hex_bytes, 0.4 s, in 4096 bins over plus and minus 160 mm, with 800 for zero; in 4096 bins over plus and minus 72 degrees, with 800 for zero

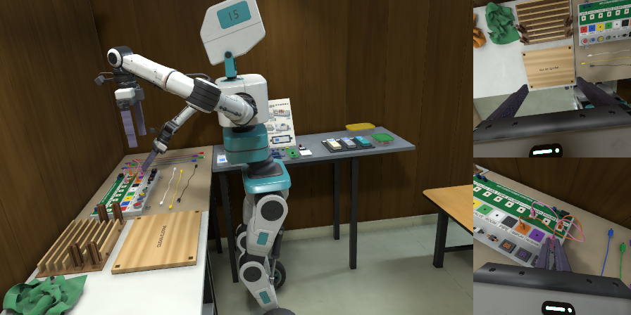R -562 627 1711, -64 72 -27, -38 0 92, 11. L -361 292 1099, 0 100 0, -5 0 100, 128. Base. Camera 1481, -4 34 94, 99 10 0

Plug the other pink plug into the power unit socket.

74780A87F7F07E3801F4B800800800800800800000800800800
